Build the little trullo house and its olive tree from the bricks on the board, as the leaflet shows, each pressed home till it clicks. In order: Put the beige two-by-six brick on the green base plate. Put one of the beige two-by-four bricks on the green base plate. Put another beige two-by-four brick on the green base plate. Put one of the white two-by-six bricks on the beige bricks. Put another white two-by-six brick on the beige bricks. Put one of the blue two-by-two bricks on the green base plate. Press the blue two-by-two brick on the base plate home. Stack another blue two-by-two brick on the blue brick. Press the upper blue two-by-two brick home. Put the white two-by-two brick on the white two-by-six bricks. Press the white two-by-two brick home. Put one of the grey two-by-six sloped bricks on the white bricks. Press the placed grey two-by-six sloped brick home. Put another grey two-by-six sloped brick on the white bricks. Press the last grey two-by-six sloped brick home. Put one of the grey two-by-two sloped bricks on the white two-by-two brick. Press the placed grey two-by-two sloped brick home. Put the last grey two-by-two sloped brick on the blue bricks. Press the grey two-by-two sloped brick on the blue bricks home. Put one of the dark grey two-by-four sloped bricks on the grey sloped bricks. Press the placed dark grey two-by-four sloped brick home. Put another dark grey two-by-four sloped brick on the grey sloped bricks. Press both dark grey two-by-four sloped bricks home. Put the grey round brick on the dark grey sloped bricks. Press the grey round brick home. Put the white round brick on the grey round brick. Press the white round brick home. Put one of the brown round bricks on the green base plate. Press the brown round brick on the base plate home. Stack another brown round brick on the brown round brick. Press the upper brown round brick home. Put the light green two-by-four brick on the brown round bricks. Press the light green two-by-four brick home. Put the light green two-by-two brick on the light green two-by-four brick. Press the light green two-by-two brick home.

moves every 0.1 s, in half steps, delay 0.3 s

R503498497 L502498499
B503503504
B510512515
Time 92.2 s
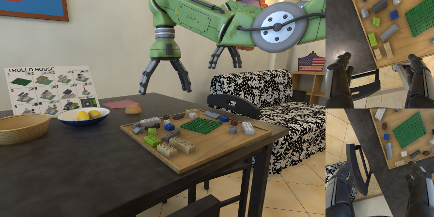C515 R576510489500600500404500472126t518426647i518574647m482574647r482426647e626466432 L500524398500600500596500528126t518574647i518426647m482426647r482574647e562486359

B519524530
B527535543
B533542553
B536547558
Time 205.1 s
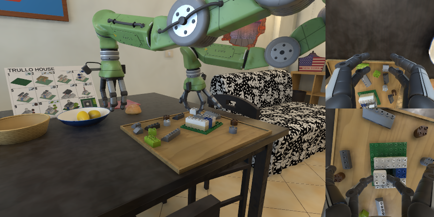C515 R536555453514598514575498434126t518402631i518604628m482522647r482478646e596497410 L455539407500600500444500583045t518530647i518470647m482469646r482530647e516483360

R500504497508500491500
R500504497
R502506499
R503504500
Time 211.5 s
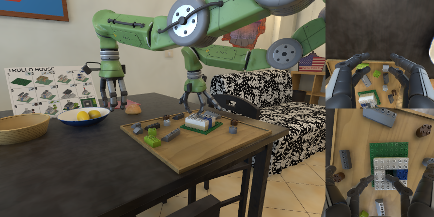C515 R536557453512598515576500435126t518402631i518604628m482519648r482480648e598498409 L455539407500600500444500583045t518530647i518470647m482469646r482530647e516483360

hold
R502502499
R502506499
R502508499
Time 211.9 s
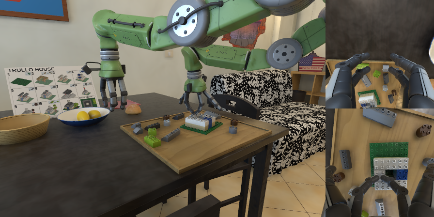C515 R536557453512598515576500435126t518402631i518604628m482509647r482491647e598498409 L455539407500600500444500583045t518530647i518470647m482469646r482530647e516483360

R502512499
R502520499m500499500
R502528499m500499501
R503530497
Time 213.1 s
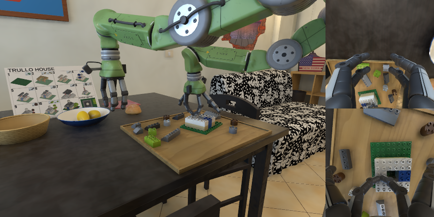C515 R535559453511598514576501435126t518402631i518604628m482506646r482495644e597499410 L456539407500600501444499583045t518530647i518470647m482469646r482530647e516483360

R505470496r500496502
R503462497r500499500
R503466497r500500499
R503476500r500501499
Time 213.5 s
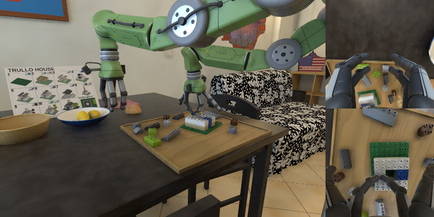C515 R536556453512598514576500435126t518402631i518604628m482508647r482491647e597498409 L455539407500600500444500583045t518530647i518470647m482469646r482530647e516483360

R503486500
Rr500501500
hold
hold
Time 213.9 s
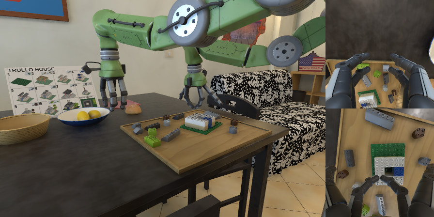C515 R536550453512598514576500435126t518402631i518604628m482508646r482491647e597496409 L455539407500600500444500583045t518530647i518470647m482469646r482530647e516483360

R503488500t500528515i500465518m500522500r500478500 L508500501498494501500t500506500i500494500m500495501r500506500
R505476503t500536516i500459518 L517502505498486501500t500511500i500489500m500489501r500511500
R517464512498502501500t500534513i500463514 L527506511498476501500t500516500i500484500m500484500r500516500
R532458523498506501500t500522504i500481504 L535508518497468503500t500517500i500482500m500482500r500518500
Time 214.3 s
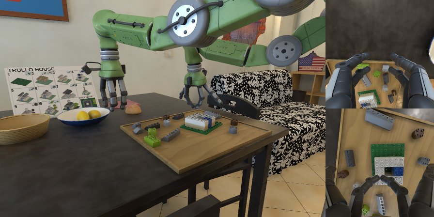C515 R536550453512598514576500435126t518402631i518603629m482509646r482492647e597496409 L455539407500600500443500582045t518531647i518470647m482469646r482530647e516483360

R552462538497508503500t500517501i500487501 L546508524495458504500t500518500i500481500m500481500r500519500
R567472554495510504500t500517500i500487500 L554506531495448504500t500517500i500482500m500482500r500518500
R578484563494510505500t500515500i500488500 L559508534495444504500
R580492569494512505500t500513500i500488500 L559508534495442504500i500494499
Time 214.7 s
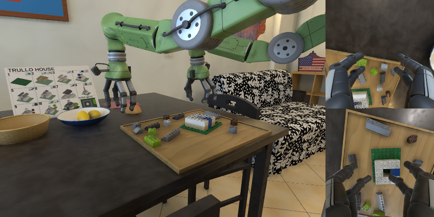C515 R540542456511598513574500433104t518442647i518562647m482530647r482470647e599494410 L461541410499600498428500570080t518549647i518452647m482452647r482547647e519484360

R577496572495512504500t500511500i500488500 L558506530496442501500
R573500570495512504500t500511500i500488500e515490521 L557504526494442499500e505508506
R574502569495512504500t500505500i500488500e507494512 L555506520494442499500e510504510
R577502569497512505500i500493500e514496527 L555504514494442499500
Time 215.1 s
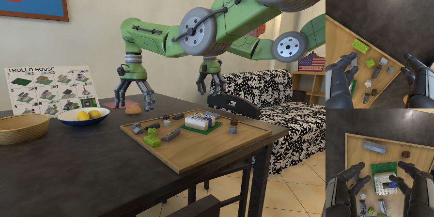C515 R556539470508599508569500427071t518460647i518548647m482530646r482470647e605493412 L473542417497600494406499535109t519563647i518438647m482438647r482562647e523487361

R583500567497512505500t500508498i500489499m500489498r500511498e514498527 L556506506494442499500
R589498561497512505500t500502499i500498500m500501500r500499500e517496527 L557506500494442499500
R587498553498510504500t500502500i500498500m500499500r500501500e517494524 L556508493493444498500
R578496545498508504500t500497501i500499501m500505501r500494501 L554508487495444497500
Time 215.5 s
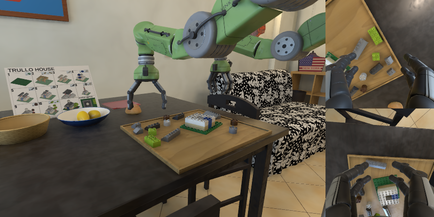C515 R572540484504600503562500422052t518467647i518536647m482530646r482470647e608492417 L485543421501599489400500493109t519563647i518438646m482438647r482562647e526489363

R563496536498508501500i500498500r500497500 L551512484495442497500
R550496526498506501500 L552516481495442494500
R532496517500504500500r500499500 L550520482496446495500
R519496510m500501500 L546528483496450495500
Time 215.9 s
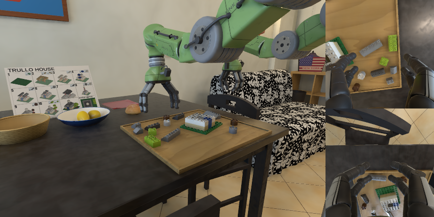C515 R589540495500600500556500417046t518470647i518532647m482529646r482471647e612490422 L497545419507599487412499453109t519563647i518438646m482438647r482562647e529491361

R509498505 L538536487496460495500
L528540493499470496500
L517538496500482497500
L507534496500490500500
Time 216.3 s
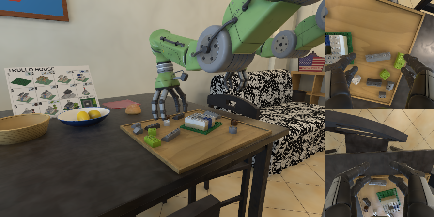C515 R595539499500600500554500416045t518469647i518531646m482530647r482470647e614489426 L508551416515598487438500421109t519563647i518438646m482438647r482562647e533498355

L503524497500496500500
R500498497 L500516497
L500510497
L499506498
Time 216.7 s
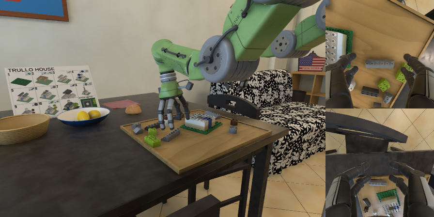C515 R595539499500600500554500416045t518469647i518531646m482530647r482470647e614489425 L510558415517598488446500416109t519563647i518438646m482438647r482562647e534502353

hold
L499500498
L502500499
L502500499
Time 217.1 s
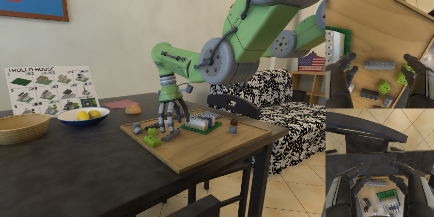C515 R595539499500600500554500416045t518469647i518531646m482530647r482470647e614489425 L510560415518598489446500416109t519563647i518438646m482438647r482562647e534503353

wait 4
L499500498
hold
hold
L500498497
hold
L500500497
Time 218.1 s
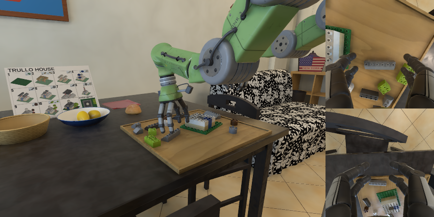C515 R595539499500600500554500416045t518469647i518531646m482530647r482470647e614489425 L510561415517598489446500416109t519563647i518438646m482438647r482562647e534503353

L500508497
L500514497500502500500
L500522497
L500526497
L500526497
L500522500
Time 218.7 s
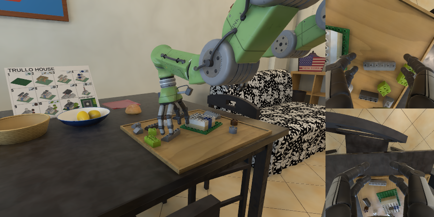C515 R595539499500600500554500416045t518469647i518531646m482530647r482470647e614489425 L510563415517598488445500416109t519563647i518438646m482438647r482562647e534504353

L502516499
L500510497
L500506497
hold
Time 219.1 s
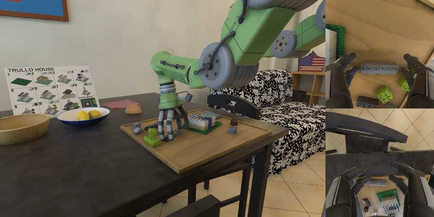C515 R595539499500600500554500416045t518469647i518531646m482530647r482470647e614489425 L510568415517598488445500416109t519563647i518438646m482438647r482562647e533505353

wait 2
Lm500508500r500492500
hold
Lm500508500r500492500
Lm500504500r500496500
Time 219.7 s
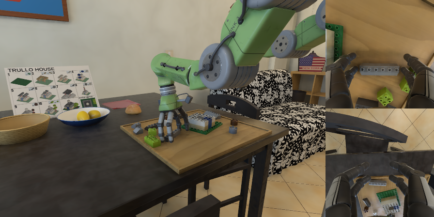C515 R595539499500600500554500416045t518469647i518531646m482530647r482470647e614489425 L510569415517598488445500416109t519563647i518438646m482438647r482562647e534505353

Lm500503500r500497500
Lm500505499r500495499
Lm500507499r500493499
Lm500508499r500492499
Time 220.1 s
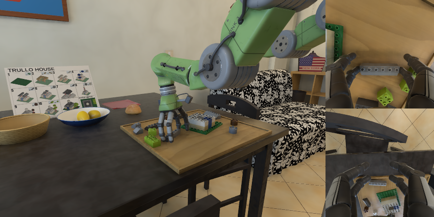C515 R595539499500600500554500416045t518469647i518531646m482530647r482470647e614489425 L510569415517598488445500416109t519563647i518438646m482445647r482555647e534505353

Lm500510499r500491499
Lm500511500r500490500
Lm500512502r500489502
hold
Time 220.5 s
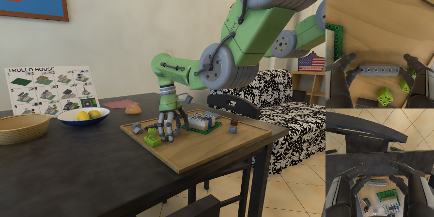C515 R595539499500600500554500416045t518469647i518531646m482530647r482470647e614489425 L510569415517598488445500416109t519563647i518438646m482446645r482554645e534505353

hold
L500488497
L502474499
L507458505500510500500
L513448513500520500500
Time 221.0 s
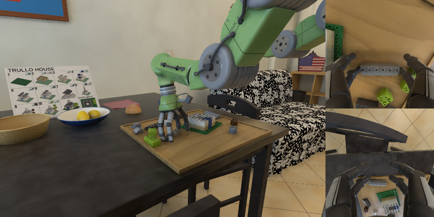C515 R595539499500600500554500416045t518469647i518531646m482530647r482470647e614489425 L510569415517598488445500416109t519563647i518438646m482447647r482554647e534505353

L522446523500536500500
L533452530500548500500
L536460535500554500500
L538466536499556498500
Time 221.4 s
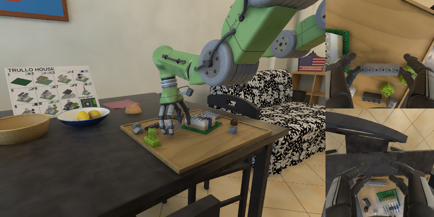C515 R595539499500600500554500416045t518469647i518531646m482530647r482470647e614489425 L511561416516598488440500420109t519563647i518438646m482447647r482554647e534503354

L538472536499558498500
Re498502501 L539478535500558500500e507470533
L539482535502558499500
L539486535502558499500
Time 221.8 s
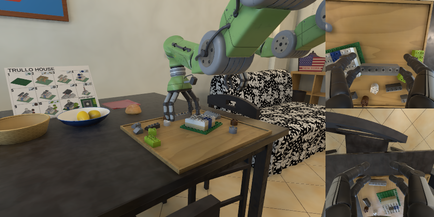C515 R595539499500600500554500416045t518469647i518531646m482530647r482470647e614489425 L518553423511598482414500448109t519563647i518438646m482447647r482554647e534497361

L538488536502558499500
L538490536502558499500
L536494535502558499500
L538498534503558500500
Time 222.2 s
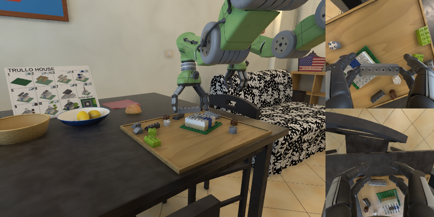C515 R595539499500600500554500416045t518469647i518531646m482530647r482470647e614490425 L526549431502598479401500489109t519563647i518438646m482447647r482554647e535492368

L537500532503554500500
L533504530500550500500
L529510526500544500500
L524514519502536499500
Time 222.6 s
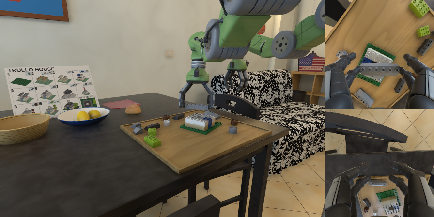C515 R595539499500600500554500416045t518469647i518531646m482530647r482470647e614490425 L534548439494598480405500532109t519563647i518438646m482447647r482554647e539489374

L514520511502524499500
L508522506503514500500
L504520502
L502514499502502499500
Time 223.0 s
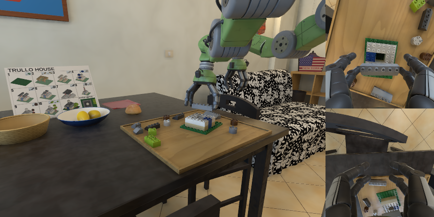C515 R596539499500600500554500416045t518469647i518531646m482530647r482470647e614490425 L541551446487598483422500562109t519563647i518438646m482447647r482554647e542489379

L500510497
L499508496
L499504498
L499502498
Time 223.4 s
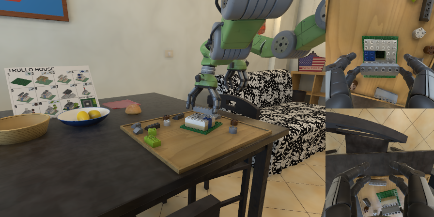C515 R596539499500600500554500416045t518469647i518531646m482530647r482470647e614490425 L541554447487598485425500566109t519563647i518438646m482447647r482554647e543490379

hold
hold
hold
L497502497501500502500
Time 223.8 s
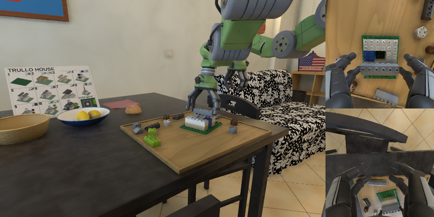C515 R596539499500600500554500416045t518469647i518531646m482530647r482470647e614490425 L541556447487598485425500566109t519563647i518438646m482447647r482554647e542491379

L497506497
L497506497
L500504497
L500502497
L500502497
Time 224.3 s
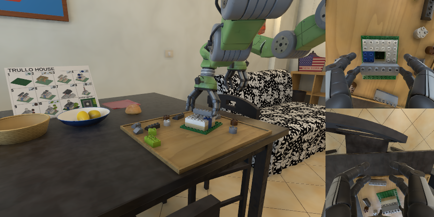C515 R596539499500600500554500416045t518469647i518531646m482530647r482470647e614490425 L541557447486598485425499566109t519563647i518438646m482447647r482554647e542491379

L499502498
L499504498
hold
hold
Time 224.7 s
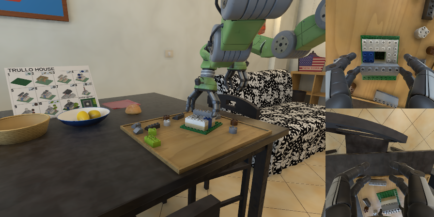C515 R596539499500600500554500416045t518469647i518531646m482530647r482470647e614490425 L541557447486598485425499566109t519563647i518438646m482447647r482554647e542491379

hold
Lm500491500r500509500
Lm500489499r500511499
Lm500488498r500513498
Lm500490499r500509499
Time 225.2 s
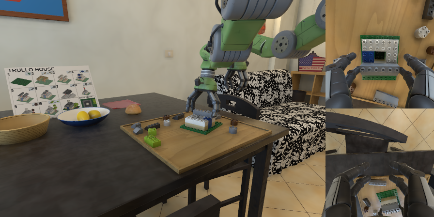C515 R596539499500600500554500416045t518469647i518531646m482530647r482470647e614490425 L541558447487598485425500566109t519563647i518438646m482446647r482555647e542492379

Lm500497500r500503500
Lm500500501r500499501
Lm500503501r500497501
hold
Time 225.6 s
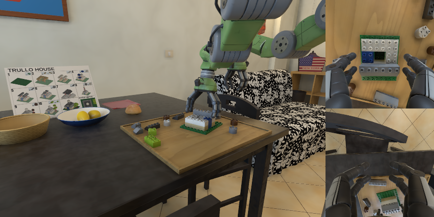C515 R596539499500600500554500416045t518469647i518531646m482530647r482470647e614490425 L541558447486598485425500566109t519563647i518438646m482434646r482567646e542492379

hold
Lr500499500
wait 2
L500494497
L500490497
L500486497
L500482497
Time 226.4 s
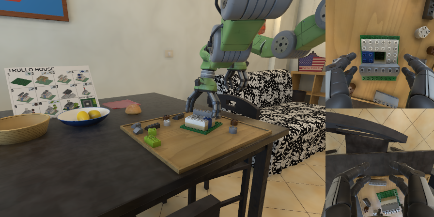C515 R596539499500600500554500416045t518469647i518531646m482530647r482470647e614490425 L541558447486598485425500566109t519563647i518438646m482436647r482564647e542492379

L502478499
L504478505
L510488510
L514502514
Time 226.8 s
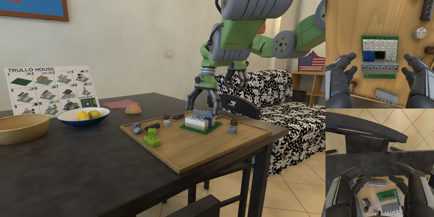C515 R596539499500600500554500416045t518469647i518531646m482530647r482470647e614490425 L541554447486598485425499566109t519563647i518438646m482436647r482564647e543490379

L513508513
L508504509
L504502502
L502500499
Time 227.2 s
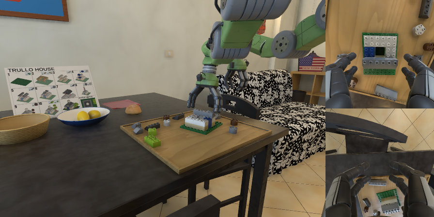C515 R596539499500600500554500416045t518469647i518531646m482530647r482470647e614490425 L544554450486598485425500566109t519563647i518438646m482436647r482564647e544489382

hold
hold
Lt500492500i500510500m500508500r500492500
Lt500478502i500521502m500520503r500479503
Lt500476502i500521502m500521503r500479503
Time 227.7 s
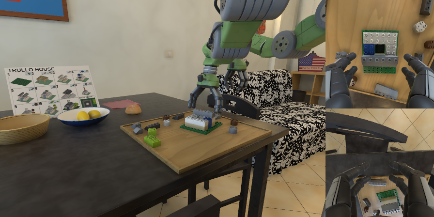C515 R596539499500600500554500416045t518469647i518531646m482530647r482470647e614490425 L544554450486598485425500566109t519563647i518438646m482436647r482564647e544489383

Lt500479500i500521500m500521501r500479501
Lt500487498m500514499r500486499
Lm500510498r500490498
Lt500498499m500506498r500494498
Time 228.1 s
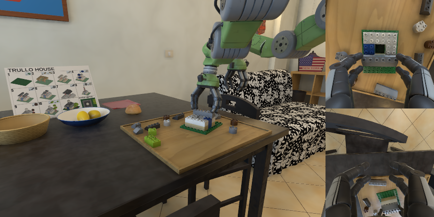C515 R596539499500600500554500416045t518469647i518531646m482530647r482470647e614490425 L544554450486598485425500566064t518539649i518459648m482456649r482544649e544489383

hold
hold
L499502498
L499506498
L499510498
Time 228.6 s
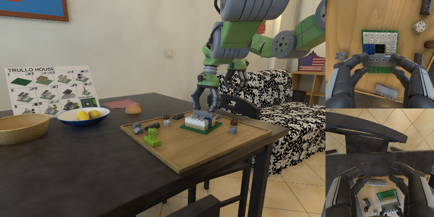C515 R596539499500600500554500416045t518469647i518531646m482530647r482470647e614490425 L544554450486598485425500566050t518533647i518467647m482467647r482533647e544489383

L500512497
L499518496
L499530496i500501500m500501500
L499540496t499500500i500502500
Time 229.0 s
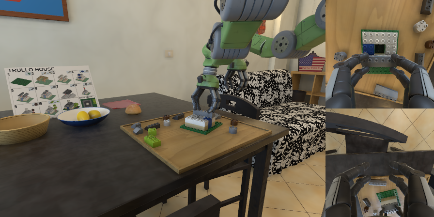C515 R596539499500600500554500416045t518469647i518531646m482530647r482470647e614490425 L544556451486598485425499566050t519533647i518467647m482467646r482533647e544490383

L498544494i500503501m500502501
L498544494500498497500t498500500i500504502r500501502
L496542493506498495500i500505503m500502503r500500503
L498542491506498495500t497500500i500507503m500504503r500499503
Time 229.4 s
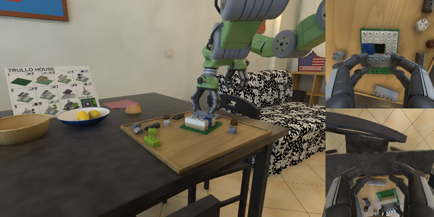C515 R596539498500600500554500416045t518469647i518531646m482530647r482470647e614490425 L544557451487598486425499566051t519533646i518466646m482467646r482533646e544490384

L498542491505498496500
L499534493500500503500
L499522496495500507500
L499510496492500509500t500499500i500499500m500498499r500499499
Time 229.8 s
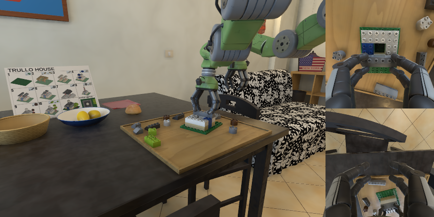C515 R596539498500600500554500416045t518469647i518531646m482530647r482470647e614490426 L544557451491599489425500566050t519533646i518467646m482467647r482533647e543491382

L499498496492500509500t499497500i500498499m500496497r500498498
L499486496495500507500i500497498m500494497r500499497
L499474496t499496499i500498498m500496497r500499497
L501472494t500498499i500500499m500500501r500501500
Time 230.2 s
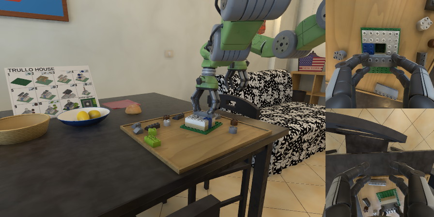C515 R596539499500600500554500416045t518469647i518531646m482530647r482470647e614490426 L544556451490599487424501566050t519534647i518468648m482469648r482533648e543491383

L501480494t500501500i500501501
L500488497i500501501m500503502r500501502
hold
Lt501501500
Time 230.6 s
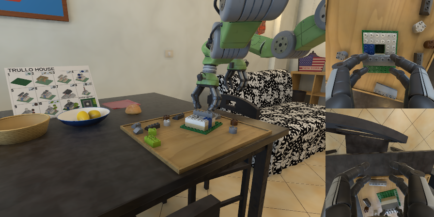C515 R596539499500600500554500416045t518469647i518531646m482530647r482470647e614490425 L544552450487598485424500565048t518530646i518466645m482465645r482532645e544489383

hold
hold
hold
hold
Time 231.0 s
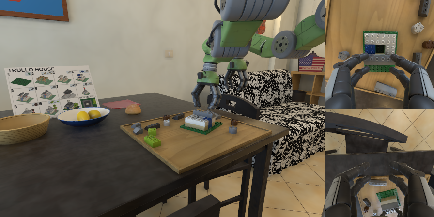C515 R596539499500600500554500416045t518469647i518531646m482530647r482470647e614490425 L544551450487598485424500566049t518532647i518467646m482467647r482533646e544488383

R491504492502502499500t500498500i500503500m500503500r500497500 L497488497t500498500i500502500m500502500r500498500
R480510488503502497500t500492500i500508500m500508500r500492500 L495476497t500494499i500509499m500509499r500491499
R464516481503504495500t500487500i500513500m500514500r500486500 L481464490t500498500i500502500m500502500r500498500
R448518471505506491500t500483500i500517500m500517500r500483500 L464460478502500499500t500493499i500510498m500511498r500490498
